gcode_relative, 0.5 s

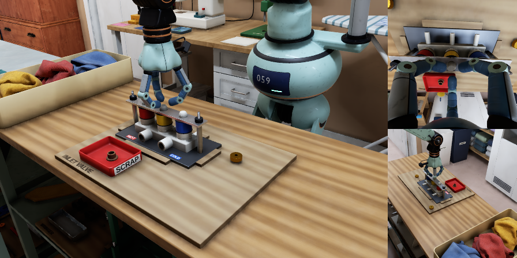R 578 34 112, 0 0 -100, 43 90 0, 24, tips 0 -20 133, 17 10 133, -17 9 132. Base. Camera 1068 603 436, -64 -62 -46, -68 73 -4

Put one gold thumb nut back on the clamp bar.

G91 G1 X-18.5 Y89.7 Z21.1 A0.0 B-0.3 C-5.1 S35.7
M100 (thumb) 0.0 -3.1 0.0
M100 (index) 2.4 1.4 0.0
M100 (middle) -2.7 1.6 0.0
